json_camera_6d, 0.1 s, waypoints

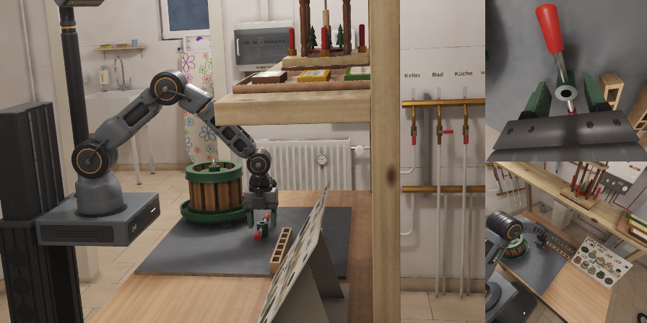R 59 184 1890, 5 97 22, 98 -1 -20, 56. Base. Camera 657, -6 -97 -22
{"arm": {"position": [0.059, 0.184, 1.890], "rotation": [0.190, -0.229, 0.955, 0.980, -0.010, -0.198], "gripper": 0.056}, "base": [0.000, 0.000, 0.000]}

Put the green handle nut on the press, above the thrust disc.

{"arm": {"position": [0.060, 0.201, 1.894], "rotation": [0.187, -0.231, 0.955, 0.981, 0.000, -0.192], "gripper": 0.056}, "base": [0.000, 0.000, 0.000]}
